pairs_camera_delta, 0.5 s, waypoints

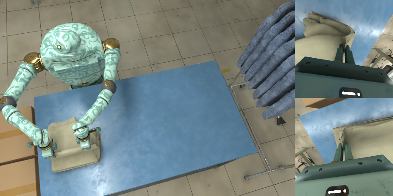R -542 329 1315, -1 63 78, -29 -75 60, 7. L -347 287 1342, -1 62 78, 25 76 -60, 7. Base. Camera 1497, 6 -42 -91

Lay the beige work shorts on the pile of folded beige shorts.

R: position x=+5 y=+37 z=+21 rotation rx=-5.1 ry=+1.0 rz=-0.8 grip=-3 | L: position x=+5 y=+37 z=+20 rotation rx=-4.9 ry=+0.8 rz=-0.7 grip=-2
